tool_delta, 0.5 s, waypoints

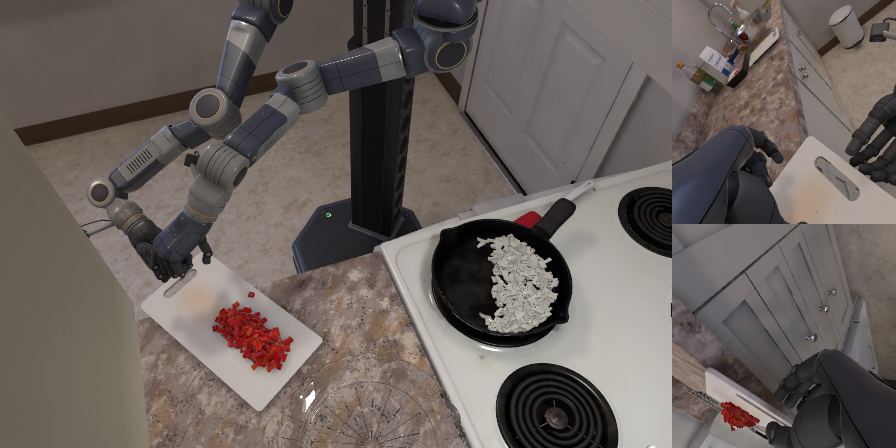R -380 916 596, 71 -26 -66, 19 97 -18, 22, tips 15 28 125, 21 65 126, 4 65 125, -12 66 122, -28 68 109. L -318 832 545, -1 99 -14, 84 8 54, 46, tips 15 -4 123, 15 -87 122, 6 -43 74, -10 -41 66, -21 -39 59. Camera 1829, -3 79 61, 100 3 0

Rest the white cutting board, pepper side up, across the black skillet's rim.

R498514554500499500499i500500500l500500500 L396571486524498480472t501479483i502517485m500500500r500500499l499500499
